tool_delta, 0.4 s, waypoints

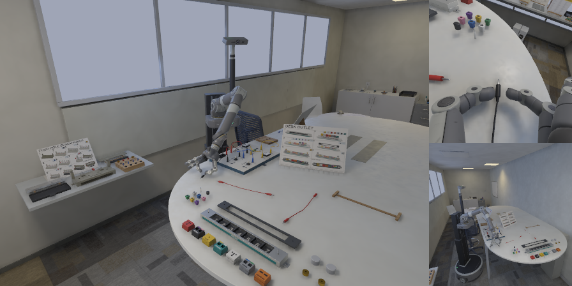R -93 768 1518, -42 66 -63, -88 -13 46, 20, tips 0 -23 158, 30 124 157, 0 20 160, -30 125 157. Base. Camera 798, -1 35 94, 100 2 0

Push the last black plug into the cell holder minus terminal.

R490497516500501500499t500503500i500500500m500497500r500500500
